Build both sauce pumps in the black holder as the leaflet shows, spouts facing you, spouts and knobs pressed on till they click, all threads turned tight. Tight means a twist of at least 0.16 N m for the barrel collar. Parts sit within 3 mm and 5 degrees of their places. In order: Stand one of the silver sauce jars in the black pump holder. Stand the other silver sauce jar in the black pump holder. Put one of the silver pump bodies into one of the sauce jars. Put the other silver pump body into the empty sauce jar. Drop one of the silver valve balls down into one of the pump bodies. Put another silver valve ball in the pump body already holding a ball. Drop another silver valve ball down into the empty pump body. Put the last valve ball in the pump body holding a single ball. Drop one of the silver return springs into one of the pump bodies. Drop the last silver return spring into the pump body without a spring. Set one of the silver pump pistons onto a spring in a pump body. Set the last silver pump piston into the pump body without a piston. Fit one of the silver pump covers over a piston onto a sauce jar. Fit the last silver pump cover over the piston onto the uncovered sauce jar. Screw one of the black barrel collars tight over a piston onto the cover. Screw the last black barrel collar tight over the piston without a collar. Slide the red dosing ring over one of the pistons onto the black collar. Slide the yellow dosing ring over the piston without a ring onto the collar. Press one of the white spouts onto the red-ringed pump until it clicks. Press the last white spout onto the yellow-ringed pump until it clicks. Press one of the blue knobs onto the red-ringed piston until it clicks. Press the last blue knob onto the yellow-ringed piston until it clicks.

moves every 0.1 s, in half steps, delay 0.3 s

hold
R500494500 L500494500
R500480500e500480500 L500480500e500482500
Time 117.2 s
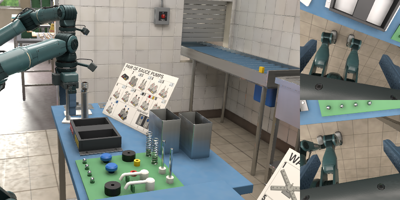C516 R435593536500600500546500411110e400548470 L417574620500600500546500411110e364531672

R500464500e500464500 L500464500e500464500
R500456500e500458500 L500456500e500456500
R500460500e500460500 L500460500e500458500
R500470500e500466500 L500470500e500466502
hold
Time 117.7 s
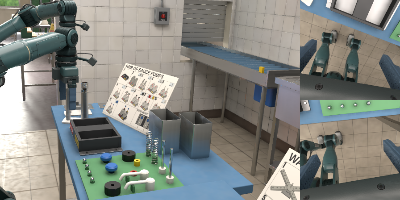C516 R435587536500600500546500411110e400544470 L417568620500600500545500411110e364527672

L500498500
hold
hold
hold
hold
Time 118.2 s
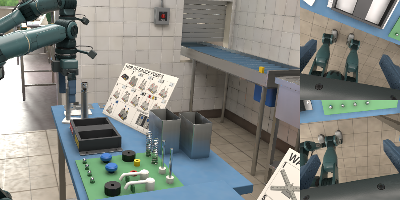C516 R435582536500600500546500411110e400537470 L417563620500600500546500411110e364520672

L502500500500500498500
L508500501499502494500
L516500503499506490500
L526502502499510484500
L536502503498512478500
L545498506500516474500
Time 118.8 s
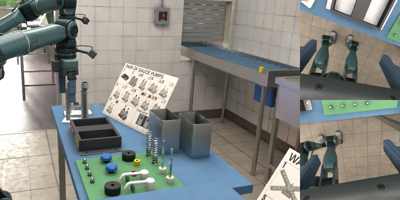C516 R435582536500600500546500411110e400537470 L419563620503600500544498410110e364520672

L553492507501520468500
L561488505501524462500
L565480504504528455500
L569470506507532449500
L570460502511536445500
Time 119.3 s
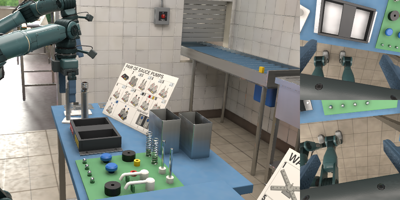C516 R435582536500600500546500411110e400537470 L431562621527596497528489405110e363522675

L568448500515540440500
L564434496520544438500
L555422491526546431500
L541412484532548427500
L522404478539548424500
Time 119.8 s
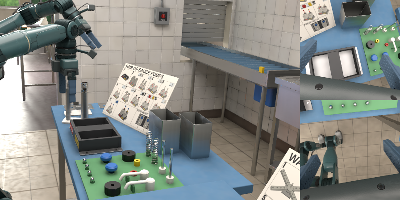C516 R435582536500600500546500411110e400537470 L449552622568572488489494401110e361525681

L506398473545550420500
L485398467553550417500
L463404465558546412500
L442416463564544410500
L426432465570540407500
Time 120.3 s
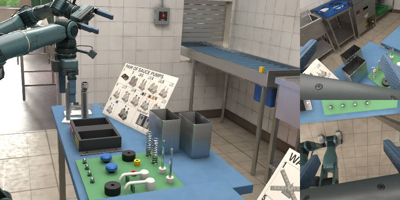C516 R435582536500600500546500411110e400537470 L456526615591520465459549423110e356529688

L415454472576534405500
L410478478582530404500
L409504488586528404500
L411530498588526404500
L419556513588524406500
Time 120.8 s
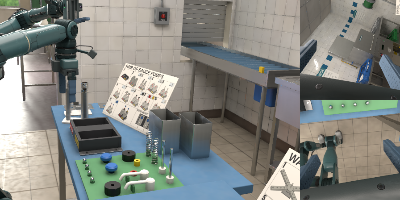C516 R435582536500600500546500411110e400537470 L437508607569482430512598486110e348533696

L428578529590524409500
L438594544591526415500e454508522
L445608559591528423500
L453614575590532432500
R500500500 L458616590587534442500
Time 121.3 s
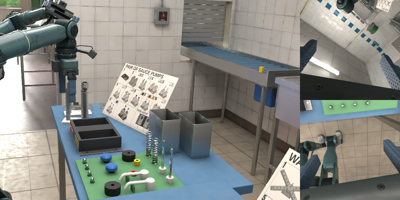C516 R435582536500600500546500411110e400537470 L414522610538504408585537537110e336537704

L461612604584534452500
L462606614581534463500
L461596620578536473500
L459584624573534481500
L457570624567532490500
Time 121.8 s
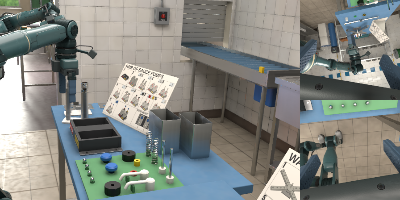C516 R435582536500600500546500411110e400537470 L402552634527557423592461504110e323540709

L455558619560530497500
L454548613555528503500
L453536603547524508500
L454526593539520511500
L457520580533518511500
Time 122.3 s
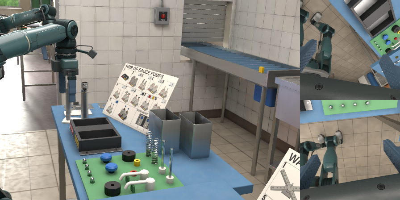C516 R435582536500600500546500411110e400537470 L390572667518591463579464450110e313543711

L462514566529514511500
L467508553523510512500
L474504541517508511500
L481502530511506507500
L488502517506504503500
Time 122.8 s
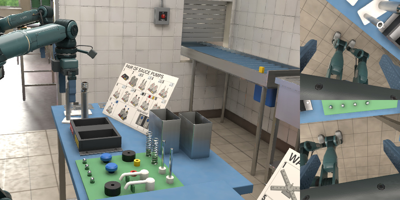C516 R435582536500600500546500411110e400537470 L378578689505600492570491429110e306545711

L495502509504500502500
L498500502
hold
hold
hold
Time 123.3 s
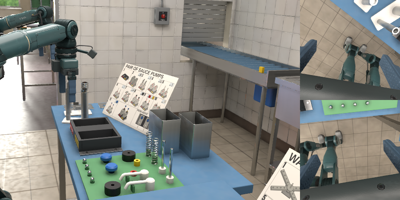C516 R435582536500600500546500411110e400537470 L374579695500600500567500426110e304546711

hold
R502500498502504500500
R504500496504510502500
R505502493504514502500
R509504493506518501500e493512493
R511504493510524503500e491516491
R511506491512528505500e493530489
